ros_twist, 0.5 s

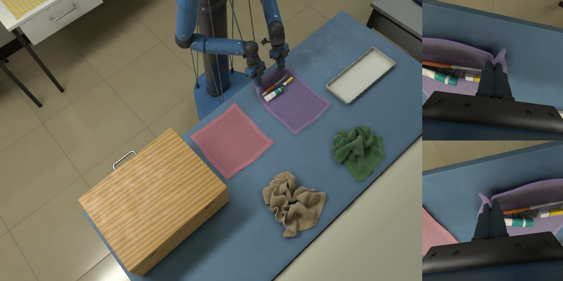R 330 -79 872, 30 0 -95, 0 100 0, 4. L 332 85 872, 30 0 -95, 0 100 0, 5. Base. Camera 1049 -875 2425, -37 23 -90, 65 76 -7

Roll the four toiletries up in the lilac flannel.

right_twist: {linear: {x: 0.049, y: 0.000, z: 0.026}, angular: {x: 0.01, y: 0.43, z: 0.00}}
right_gripper: {position: 0.000}
left_twist: {linear: {x: 0.050, y: -0.001, z: 0.027}, angular: {x: -0.01, y: 0.43, z: -0.01}}
left_gripper: {position: 0.007}
cmd_vel: {linear: {x: 0.000, y: 0.000}, angular: {z: 0.000}}
